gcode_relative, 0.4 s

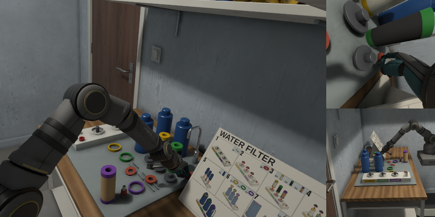R 617 21 21, 19 -41 -89, 92 38 3, 0, tips 27 66 79, 24 92 101, 4 34 54. Base. Camera 71 -414 608, 60 69 -39, 78 -61 12

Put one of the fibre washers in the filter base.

G91 G1 X2.4 Y0.3 Z25.3 A1.7 B1.0 C-1.5 S0.0
